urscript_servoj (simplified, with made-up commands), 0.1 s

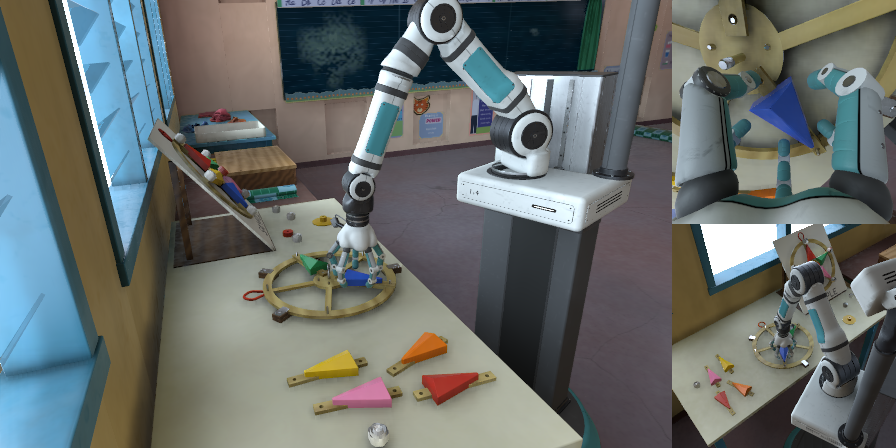R joints 30 36 123 -5 19 -147, 432 -222 43, 3 -5 -100, -53 85 -5, 92, tips 0 -54 147, 51 -17 146, 32 44 147, -32 43 147, -51 -17 146. Torso joints 705. Base. Camera 1126 566 610, -58 -72 -37, -77 64 -5
servoj([0.5247, 0.6206, 2.1493, -0.0801, 0.3240, -2.5738])
rq_move(106)
set_thumb([0.000, -0.054, 0.147])
set_index([0.051, -0.017, 0.146])
set_middle([0.032, 0.044, 0.147])
set_ring([-0.032, 0.043, 0.147])
set_little([-0.051, -0.017, 0.146])
set_torso([0.705])
set_base([0.000, 0.000, 0.0000])

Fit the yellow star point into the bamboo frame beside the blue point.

servoj([0.5241, 0.5679, 2.1642, -0.0712, 0.3615, -2.5826])
rq_move(104)
set_thumb([0.000, -0.055, 0.147])
set_index([0.052, -0.017, 0.146])
set_ring([-0.032, 0.044, 0.146])
set_little([-0.052, -0.017, 0.146])
